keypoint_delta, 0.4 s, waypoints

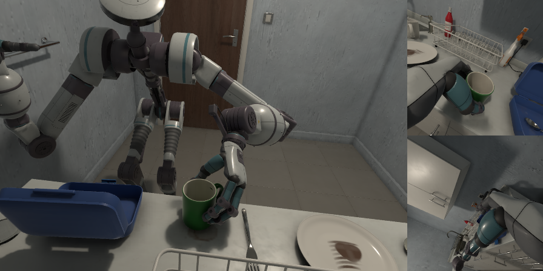R -495 160 672, 98 -6 -17, -17 5 -98, 119, tips 21 -14 152, 30 130 154, 6 130 155. L 17 429 436, -66 64 -39, -51 0 86, 71, tips 21 -12 153, 30 -104 154, 6 -103 155. Camera 1334, 3 49 87, 100 -6 0

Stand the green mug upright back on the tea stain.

R500500500 L503498502494499513508499489t500508500i500491500m500492500
